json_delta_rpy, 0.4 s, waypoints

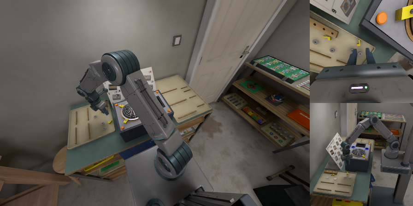R 519 262 992, -5 -9 -100, -81 -58 9, 26. Base. Camera -6 118 1599, 58 -27 -77, -42 -91 0

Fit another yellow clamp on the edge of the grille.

{"arm": {"position": {"x": -4.8, "y": 16.4, "z": -95.2}, "rotation": {"roll": -16.5, "pitch": -17.0, "yaw": 3.5}}}
